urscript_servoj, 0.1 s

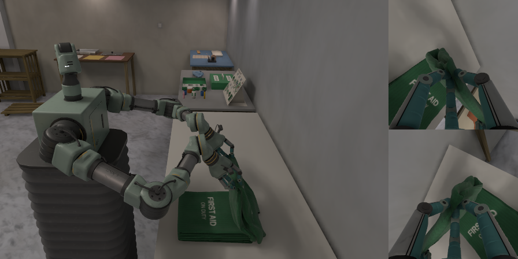R joints 68 24 -68 96 66 -103 -86, 665 -98 291, 67 1 -74, -74 -1 -67, 5, tips 0 -10 147, 6 9 145, -6 9 145. L joints 72 25 -74 98 67 -101 -81, 661 105 292, 67 1 -74, 74 1 67, 5, tips 0 10 146, 7 -8 146, -4 -10 145. Torso joints 500. Base. Camera 475 -1007 983, 1 90 -44, 100 0 2
servoj([1.1949, 0.4109, -1.1796, 1.6808, 1.1440, -1.8000, -1.4967]) # right
rq_move(246) # right
set_thumb([0.000, -0.010, 0.147]) # right
set_index([0.006, 0.009, 0.145]) # right
set_middle([-0.006, 0.009, 0.145]) # right
servoj([1.2645, 0.4441, -1.2873, 1.7019, 1.1780, -1.7705, -1.4130]) # left
rq_move(246) # left
set_thumb([0.000, 0.010, 0.146]) # left
set_index([0.007, -0.008, 0.146]) # left
set_middle([-0.004, -0.010, 0.145]) # left
set_torso([0.500])
set_base([0.000, 0.000, 0.0000])

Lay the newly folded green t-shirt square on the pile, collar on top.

servoj([1.1628, 0.4277, -1.1935, 1.7387, 1.1261, -1.8187, -1.4517]) # right
rq_move(255) # right
set_thumb([0.000, 0.006, 0.138]) # right
set_index([0.001, 0.000, 0.141]) # right
set_middle([-0.001, 0.001, 0.141]) # right
servoj([1.2352, 0.4599, -1.3014, 1.7570, 1.1586, -1.7888, -1.3664]) # left
rq_move(255) # left
set_thumb([0.000, -0.006, 0.137]) # left
set_index([0.001, 0.000, 0.141]) # left
set_middle([-0.001, 0.000, 0.141]) # left
